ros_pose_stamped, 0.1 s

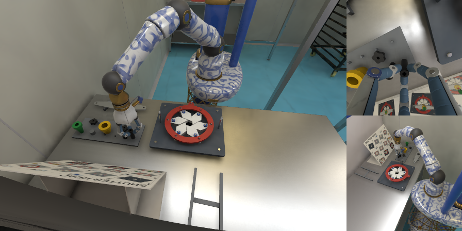R 537 -323 70, 0 0 -100, 81 59 1, 14, tips 0 -15 145, 13 7 145, -13 7 145. Base. Camera 920 -62 620, -67 -12 -73, -17 99 -1
pose: {position: {x: 0.5366, y: -0.3228, z: 0.0695}, orientation: {x: 0.455, y: 0.891, z: 0.003, w: 0.000}}
gripper: {position: 0.0138}
thumb: {thumb_x: 0.0000, thumb_y: -0.0149, thumb_z: 0.1453}
index: {index_x: 0.0133, index_y: 0.0074, index_z: 0.1453}
middle: {middle_x: -0.0127, middle_y: 0.0071, middle_z: 0.1454}
base: {forward: 0.0000, left: 0.0000, turn_left: 0.000}

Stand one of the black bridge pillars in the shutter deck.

pose: {position: {x: 0.5323, y: -0.3052, z: 0.0933}, orientation: {x: 0.455, y: 0.891, z: 0.003, w: 0.000}}
gripper: {position: 0.0003}
thumb: {thumb_x: 0.0000, thumb_y: -0.0052, thumb_z: 0.1405}
index: {index_x: -0.0004, index_y: -0.0005, index_z: 0.1374}
middle: {middle_x: 0.0014, middle_y: -0.0010, middle_z: 0.1374}
base: {forward: 0.0000, left: 0.0001, turn_left: 0.000}
